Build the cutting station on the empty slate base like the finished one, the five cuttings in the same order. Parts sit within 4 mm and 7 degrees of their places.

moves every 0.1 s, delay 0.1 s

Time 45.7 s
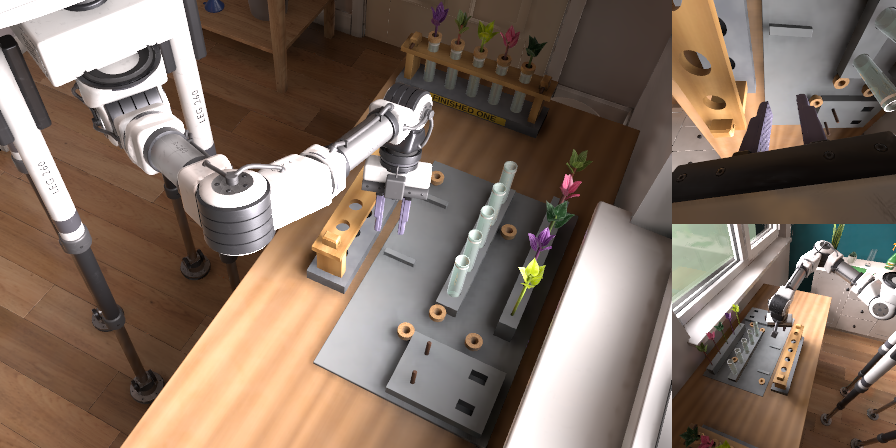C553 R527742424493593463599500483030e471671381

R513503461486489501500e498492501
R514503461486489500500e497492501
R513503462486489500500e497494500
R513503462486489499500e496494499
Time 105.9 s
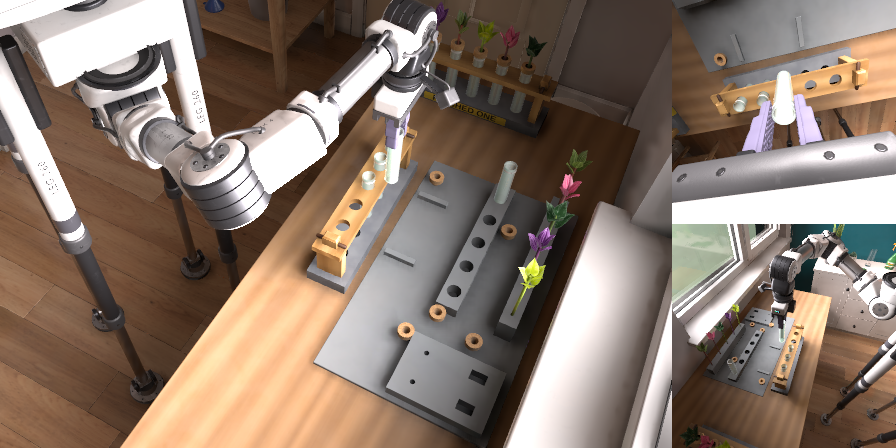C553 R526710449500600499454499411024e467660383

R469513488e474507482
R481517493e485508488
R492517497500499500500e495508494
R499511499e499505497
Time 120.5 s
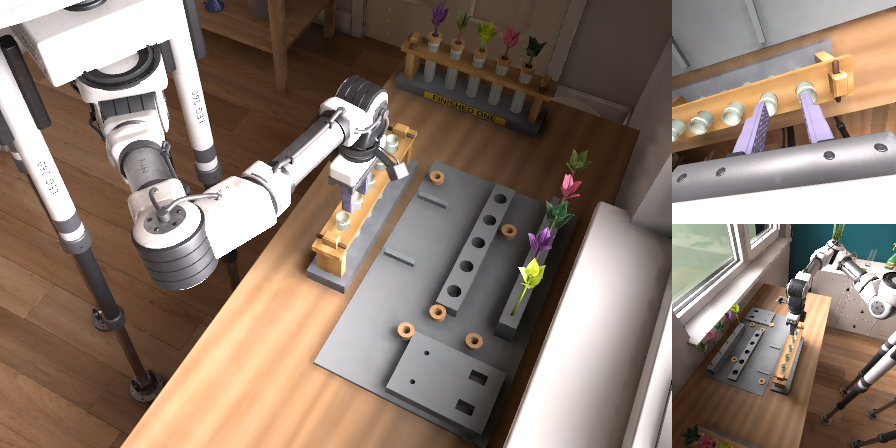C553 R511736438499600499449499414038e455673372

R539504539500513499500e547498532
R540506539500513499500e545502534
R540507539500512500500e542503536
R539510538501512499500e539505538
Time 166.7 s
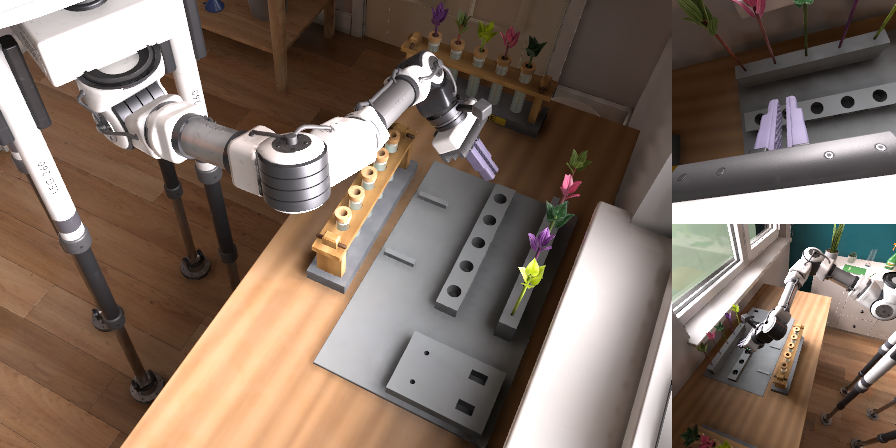C553 R577734452563569465452499412015e489671398

R553504516494500487500e524516534
R551505516493500487500e523518537
R542507511495500490500e518517531
R528510503497499494500e510515517
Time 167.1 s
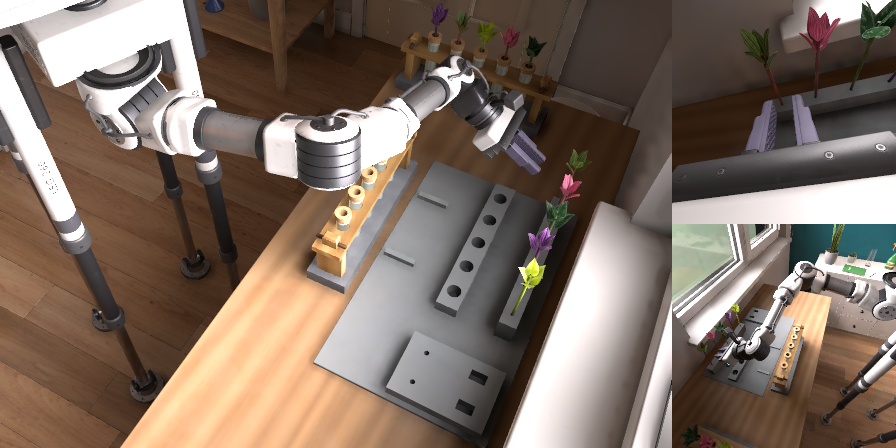C553 R600736459574553459452500412020e500678414

R515509497e504509506
hold
hold
hold
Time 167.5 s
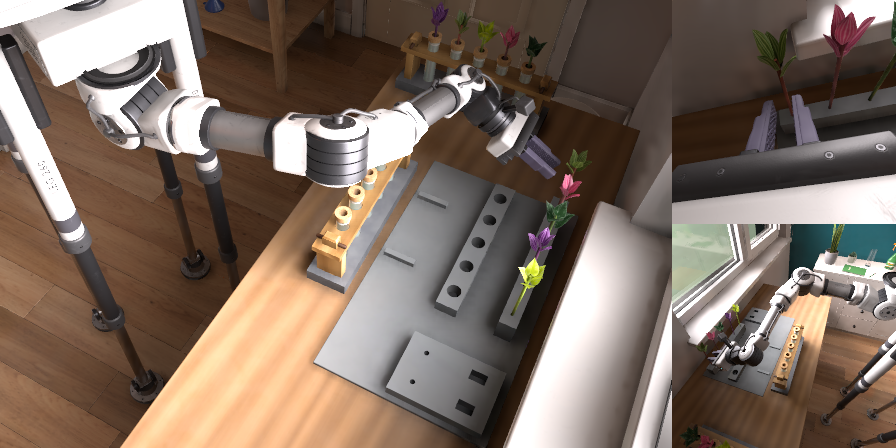C553 R605738458576549459452500412020e503682419

hold
hold
R504500498497500495500
R509500495495500490500
R513501493493500486500
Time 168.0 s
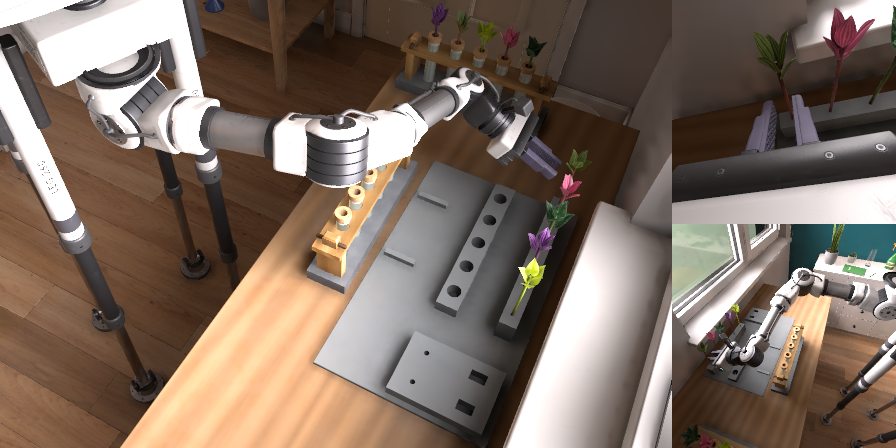C553 R606738458578546458453500412020e503683419

R514500492492500485500e505510510
R514500493494500489500
R513500494497500494500
R508500495
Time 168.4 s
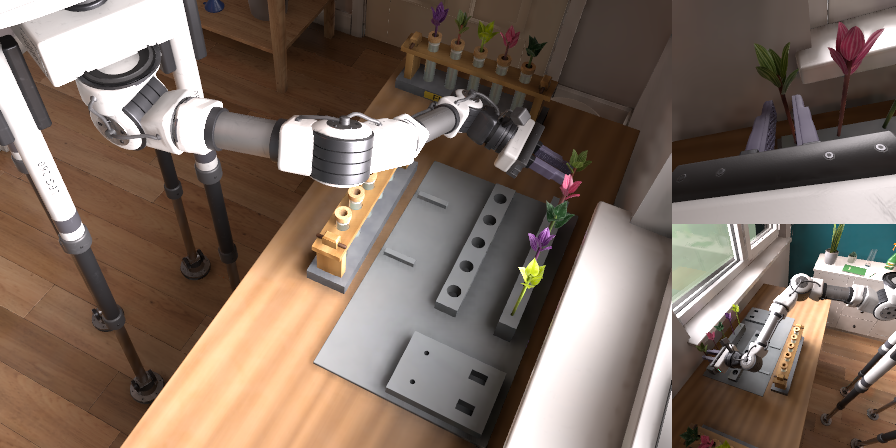C553 R612738454585526454452500412020e505687422

hold
hold
R500500501500500500487
hold
hold
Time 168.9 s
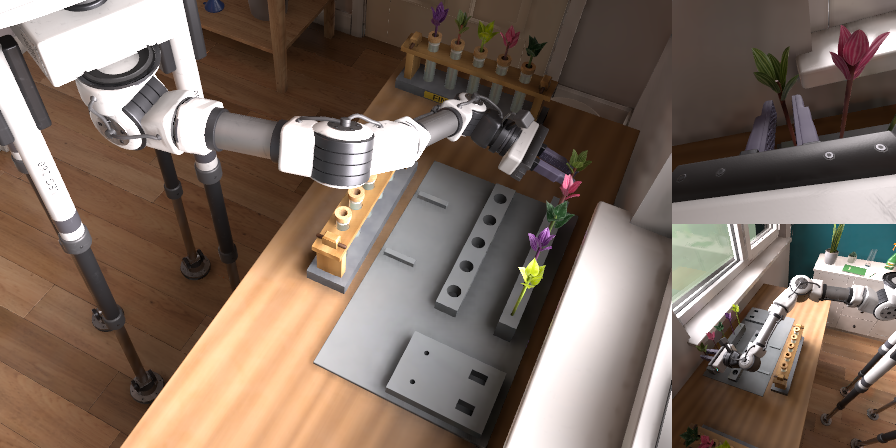C553 R614738453585524454452500412020e505688423

hold
hold
hold
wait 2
R500491500
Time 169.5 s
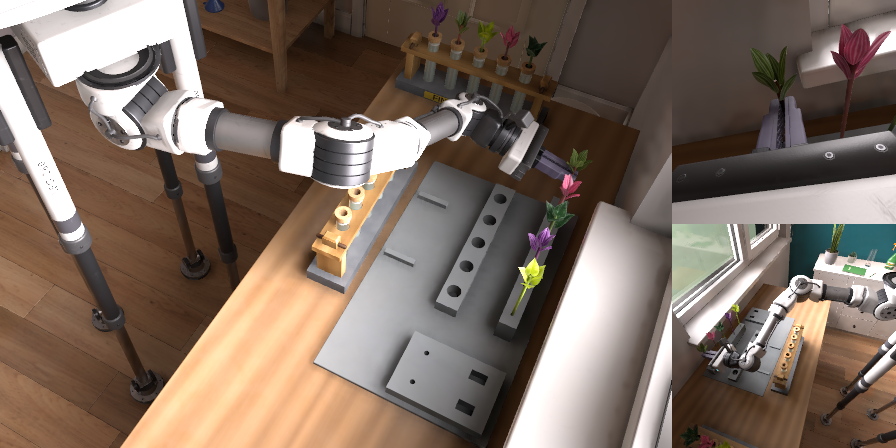C553 R614738454585524454452500412005e505688423

R500481500
R499473500e497482497
R499471500e497480498
R500473499e497483498
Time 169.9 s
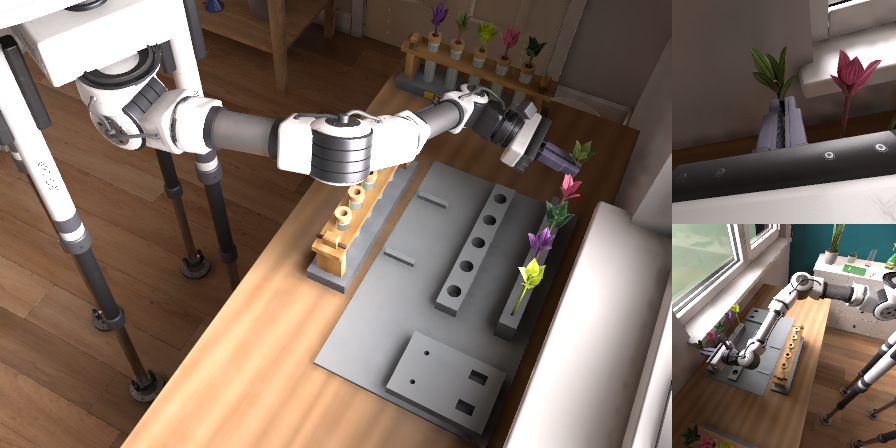C553 R614733454585525454452500412005e504684422

R500479499
R500489500
R500496500
hold
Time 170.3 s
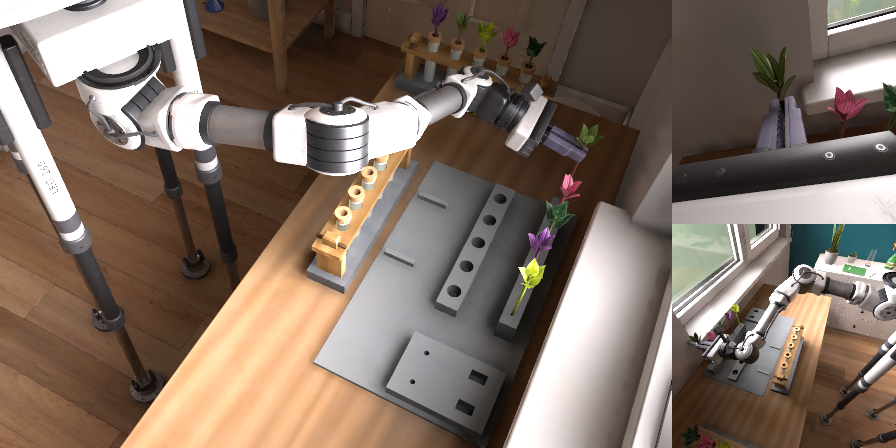C553 R614723453585525454452500412005e503678421

hold
R500496500
R500492500
R500491500
R500493500
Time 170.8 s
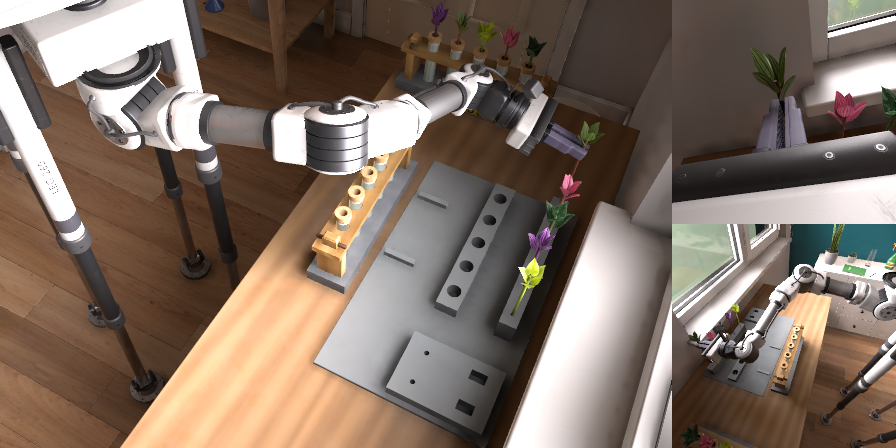C553 R614721453585524454452500412005e503678421

R500496500
hold
hold
B499500500
B492497500
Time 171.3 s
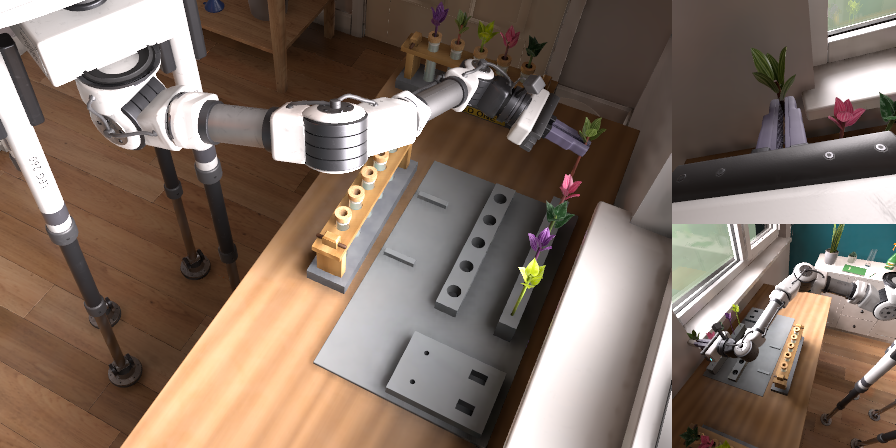C553 R613719453585524454452500412005e502677420

B481493500
B468488500
B456484500
R499498501 B448481500
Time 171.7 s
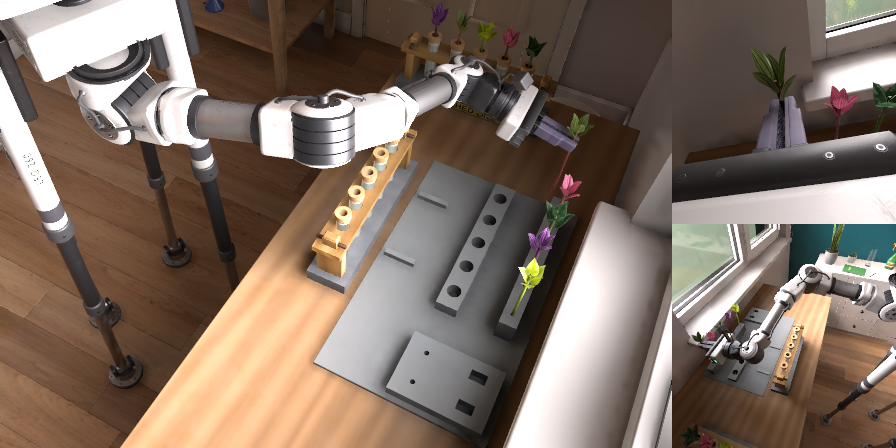C553 R607719457585525454452500412005e496677425

B444480499
B445480499
B448481500
B455483500
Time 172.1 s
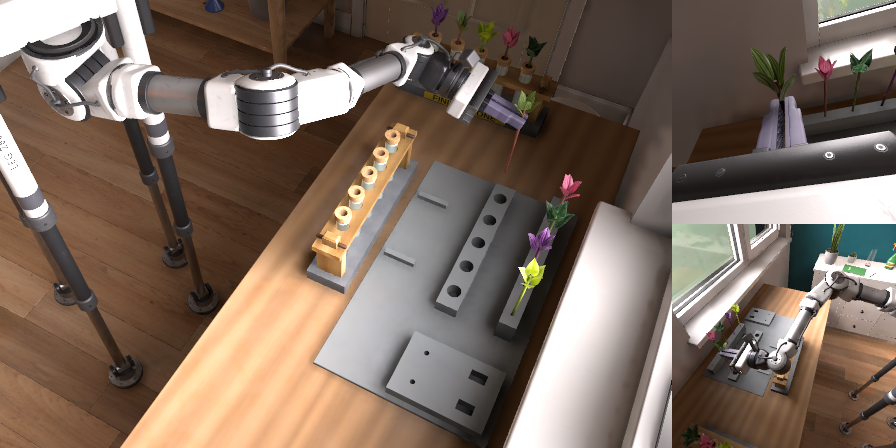C553 R586718471585524454452500412005e475677438

B466487500
B479492500
B491497500
hold
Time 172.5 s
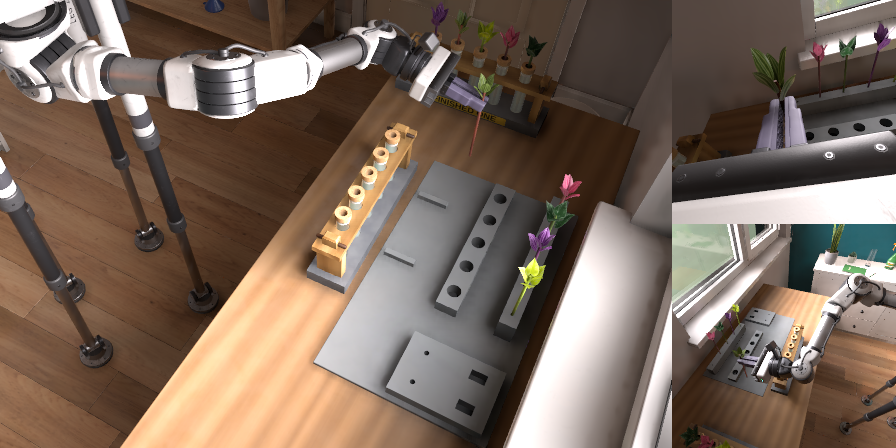C553 R571718480585524454452500412005e460677447

hold
hold
hold
hold
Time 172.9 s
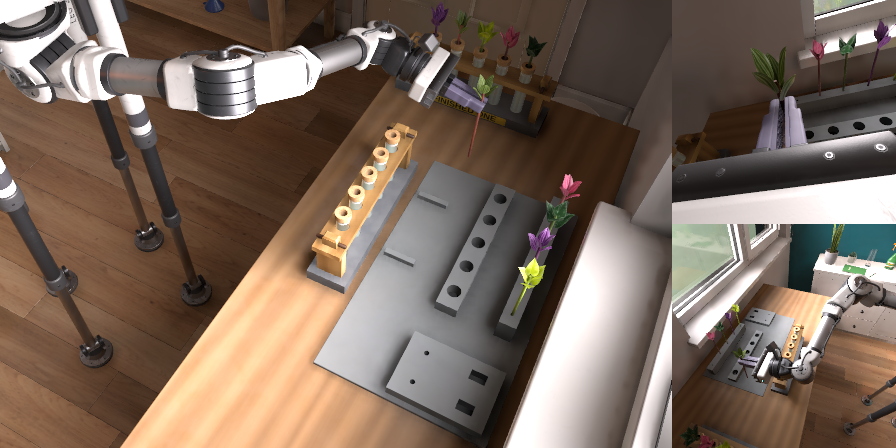C553 R571719480585524454452500412005e460677447

hold
R496491499
R490481497
R476475493e487478482
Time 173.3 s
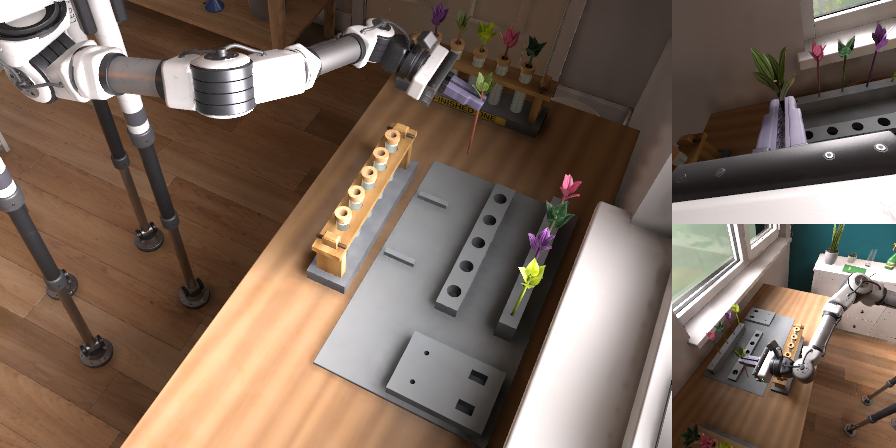C553 R571717480585524454452500412005e460676447

R463476489
R455479487500499500500e477486464
R452483486e477499461
R452484485e476502462
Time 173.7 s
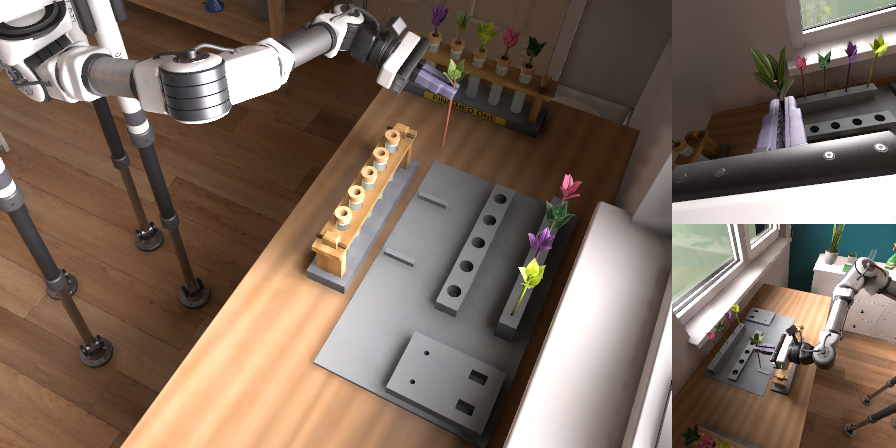C553 R553706476586525455453500412005e452668435

R453485486499500500500e475495468
R454487487e476499471
R458489488500500500500e478506473
R469496490
